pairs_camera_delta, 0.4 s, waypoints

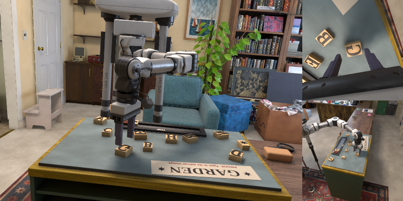R -84 119 790, -8 97 25, -42 20 -89, 61. Base. Camera 1137, 8 -97 -25

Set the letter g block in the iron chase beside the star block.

position x=+0 y=+3 z=-3 rotation rx=-0.4 ry=+0.2 rz=+0.0 | base forward=+0 left=+0 turn_left=+0.0
